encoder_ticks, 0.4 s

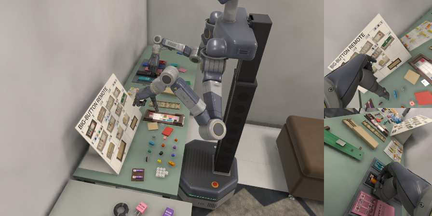R joints 56 41 -53 78 69 -101 -84, 465 -278 28, 0 0 -100, 1 100 0, 0, tips 18 37 106, 19 53 108, 6 44 74, -10 40 66, -21 39 59. L joints 93 51 -61 125 63 -94 5, 389 328 204, 1 0 -100, -99 10 -1, 72, tips 15 12 123, 15 -106 124, 6 -44 74, -10 -40 66, -22 -39 60. Torso joints 577. Base. Camera 164 1177 915, 13 -76 -63, -98 -19 3
2680,2512,1448,2934,2833,901,1088,0,18,37,106,19,53,108,6,44,74,-10,40,66,-21,39,59,3112,2624,1354,3476,2761,978,2103,72,15,12,123,15,-106,124,6,-44,74,-10,-40,66,-22,-39,60,577,0,0,2048

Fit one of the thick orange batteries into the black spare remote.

2679,2498,1442,2903,2818,923,1057,0,18,40,106,19,51,108,6,44,74,-10,40,66,-21,39,59,3108,2625,1353,3475,2760,978,2106,72,15,12,123,15,-106,123,6,-44,74,-10,-40,66,-21,-39,59,576,0,0,2048
